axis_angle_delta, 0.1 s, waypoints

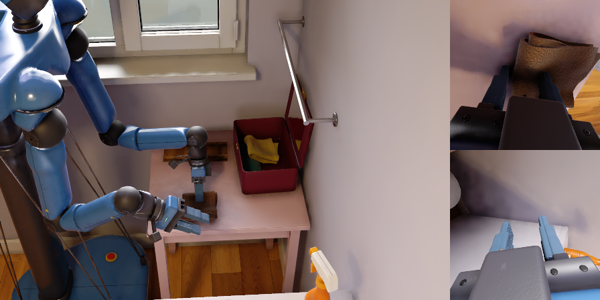R 477 -315 251, 87 1 -49, 49 0 87, 42. L 471 28 22, 0 -27 -96, 1 -96 27, 48. Base. Camera 495 -1392 1468, 4 75 -66, 100 -5 0

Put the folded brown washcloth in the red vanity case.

right position: 0.0 0.0 -0.1; rotation: 0.12 0.99 -0.06 0.5
left position: 0.0 -0.1 -0.2; gripper: 4.2
base: 0.0 0.0 0.0
